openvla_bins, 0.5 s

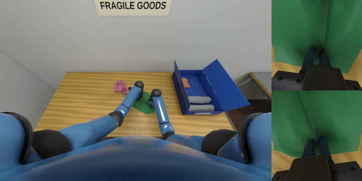R 156 141 876, 0 53 85, 51 -73 45, 18. L 28 76 917, 0 53 85, -52 73 -45, 19. Base. Head 0 58. Camera 830, 0 -53 -85

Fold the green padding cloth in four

127 127 129 128 130 128 18 127 127 129 128 128 128 17 128 128 128 128 128
